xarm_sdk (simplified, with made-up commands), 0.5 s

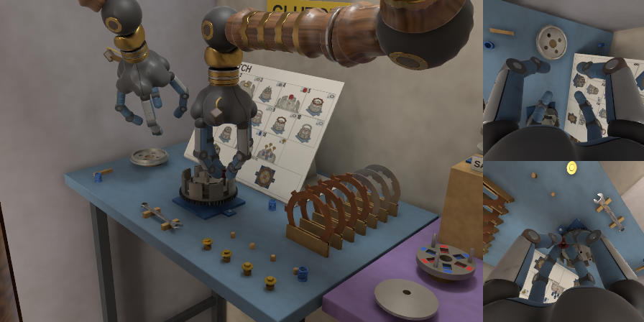R 620 146 930, 0 -1 -100, 32 95 -1, 17, tips 0 -18 177, 18 0 177, 0 18 177, -18 0 177. L 723 412 979, 46 11 -88, 69 58 43, 77, tips 0 48 179, 48 0 179, 0 -49 179, -49 0 179. Base. Camera -146 -354 1307, 80 48 -36, 52 -86 1
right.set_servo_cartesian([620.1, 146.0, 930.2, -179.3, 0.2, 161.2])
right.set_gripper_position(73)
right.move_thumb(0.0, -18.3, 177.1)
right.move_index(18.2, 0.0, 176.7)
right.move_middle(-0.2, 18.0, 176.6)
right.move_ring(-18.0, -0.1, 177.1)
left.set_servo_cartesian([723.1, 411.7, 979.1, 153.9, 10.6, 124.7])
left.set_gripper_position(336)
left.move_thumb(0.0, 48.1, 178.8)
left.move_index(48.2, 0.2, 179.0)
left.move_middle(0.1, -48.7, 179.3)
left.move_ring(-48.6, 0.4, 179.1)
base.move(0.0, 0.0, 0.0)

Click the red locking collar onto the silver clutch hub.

right.set_servo_cartesian([652.7, 210.5, 934.4, -180.0, 0.4, 163.6])
right.set_gripper_position(9)
right.move_thumb(0.0, -8.8, 172.2)
right.move_index(4.1, 0.0, 169.0)
right.move_middle(-0.1, 4.2, 169.0)
right.move_ring(-3.0, 0.1, 169.1)
left.set_servo_cartesian([723.0, 411.5, 979.4, 153.8, 10.7, 124.6])
left.set_gripper_position(334)
left.move_thumb(0.0, 47.6, 178.9)
left.move_index(48.1, 0.2, 178.9)
left.move_middle(0.1, -48.6, 179.3)
left.move_ring(-48.5, 0.4, 179.2)
base.move(-0.1, 0.0, 0.0)
